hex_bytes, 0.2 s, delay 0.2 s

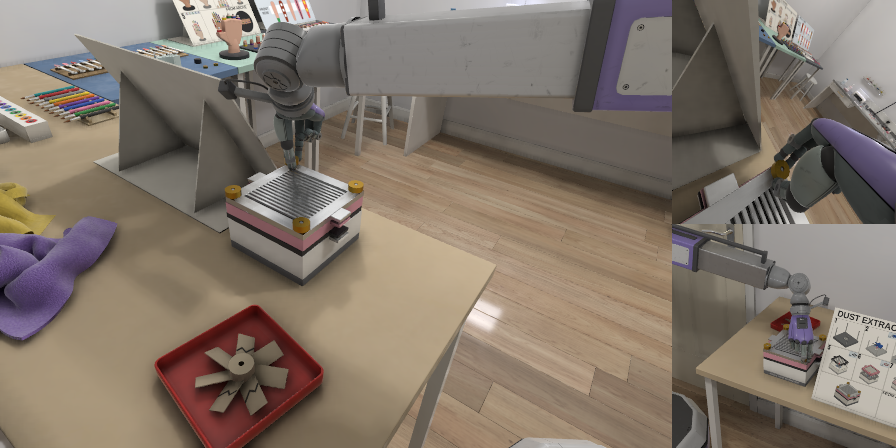R -66 340 673, 0 100 0, 9 0 100, 17, tips 10 31 121, 24 62 122, 5 64 123, -8 29 64, -17 31 57. Base. Camera 1216, 3 58 81, 100 -5 0

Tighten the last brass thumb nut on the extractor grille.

8007FE7FC7FD8017E1FD38047E880D804810807804812807800800800800800800800800800
